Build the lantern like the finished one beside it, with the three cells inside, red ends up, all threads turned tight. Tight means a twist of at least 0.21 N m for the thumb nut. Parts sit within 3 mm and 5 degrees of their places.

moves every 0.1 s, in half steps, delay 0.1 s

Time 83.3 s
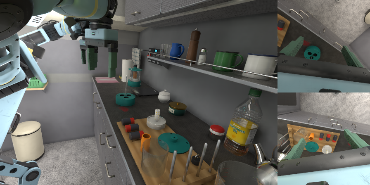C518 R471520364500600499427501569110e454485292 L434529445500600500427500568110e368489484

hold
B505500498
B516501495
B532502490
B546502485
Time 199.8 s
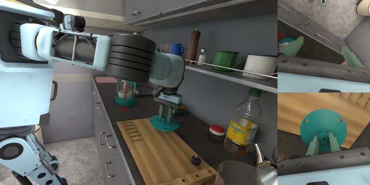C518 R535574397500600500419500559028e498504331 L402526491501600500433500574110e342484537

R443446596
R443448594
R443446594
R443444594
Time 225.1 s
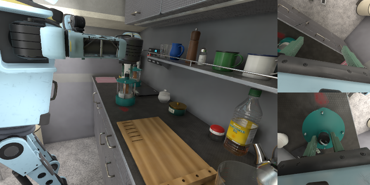C518 R484548482500600500403499478039e492502406 L402526491501600500433500574110e342484537

R500500500500380500500
R500500500500380500500e502494500
R500500500500382500500
R500500500500382500500
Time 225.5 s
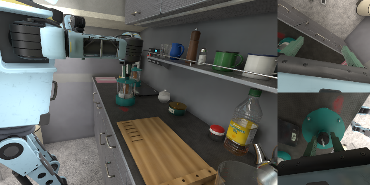C518 R484548482500600500455500411039e492502406 L402526491501600500433501574110e342484537

R500500500500382500500
R500500500500382500500e500494500
R500500500500380500500
R500500500500380500500
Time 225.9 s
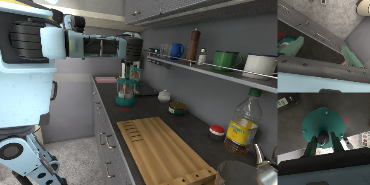C518 R484548482500600500540500408039e492501406 L402526491501600500433500574110e342484537

R500502500500380500500
R500500502500386500500e500494500
R500500500500406500500
R500498500500436500488
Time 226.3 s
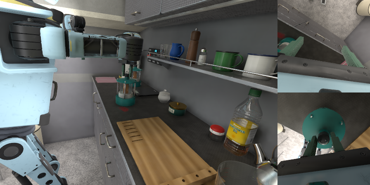C518 R484548482500600499595500470039e492501406 L402526491501600500433500574110e342484538

R500500500500486500500
R500500500500538500500
R500500500500580500500
R500500500500606500500e500498498
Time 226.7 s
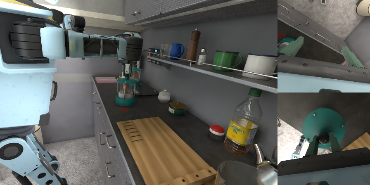C518 R484548482500600499595500468031e492501406 L402526491501600500433500574110e342484538

R500500500500618500500
R502500500500618500500
R502500500500618500500
R502500500500618500500e500498498
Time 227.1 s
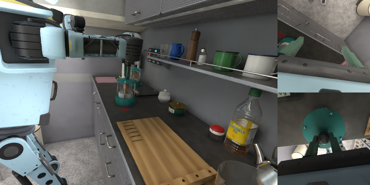C518 R483548482499600500538500408031e492501406 L402526491501600500433501574110e342484538

R502500498500620500500
R502500498500620500500
R502500498500620500500e502500500
R502500498500620500500
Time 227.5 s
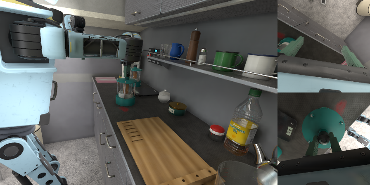C518 R483548482499600500453500412031e492502406 L402526491501600500433501574110e342484537

R500500498500620500500
R500500498500620500500e500500500
R500500498500620500500
R500500498500618500500
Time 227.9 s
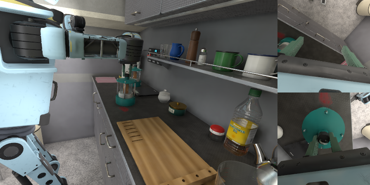C518 R484548482500600500402500481031e492502406 L402526491501600500433501574110e342484538

R500500498500618500500e500500500
R500500498500620500500
R498500498500620500500
R498500498500620500500e500502500
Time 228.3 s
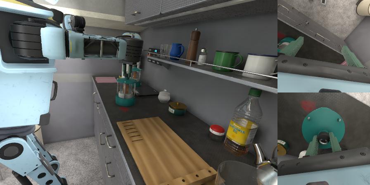C518 R484548482500600500423500563031e492502406 L402526491501600500433501574110e342484537

R498500498500618500500
R498500498500618502500
R498500498500618502500e500502500
R498500498500618500500
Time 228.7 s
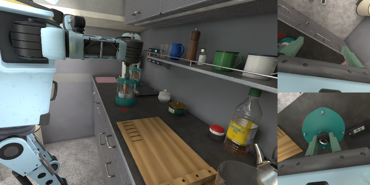C518 R484548482500600500499500600031e492503406 L402526491501600500433501574110e342484537

R498500498500620500500
R498500500500616500500e500502500
R498500500500596500500
R498500500500568500500
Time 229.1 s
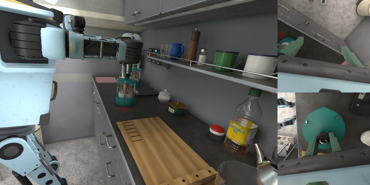C518 R484548482500600500575500566031e492504406 L402526491501600500433500574110e342484537

R498500500500536500500
R498500500500512500500
hold
hold
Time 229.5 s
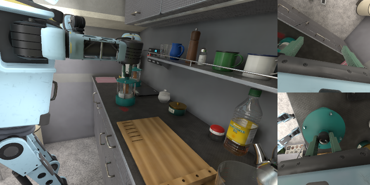C518 R484548482500600499588500547031e492504407 L402526491501600500433500574110e342484537

R498500500500476500510
R498500500500448500508
R500500500500416500500
R502500500500394500500e502492498
